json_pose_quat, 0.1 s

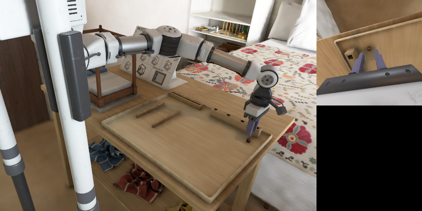R 660 -481 61, 1 0 -100, -96 27 -1, 30. Base. Camera -175 -510 571, 77 40 -49, 49 -87 5
{"arm": {"position": [0.660, -0.481, 0.061], "rotation": [0.003, -0.606, 0.796, -0.003], "gripper": 0.030}, "base": [0.000, 0.000, 0.000]}

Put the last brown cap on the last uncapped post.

{"arm": {"position": [0.660, -0.481, 0.048]}}
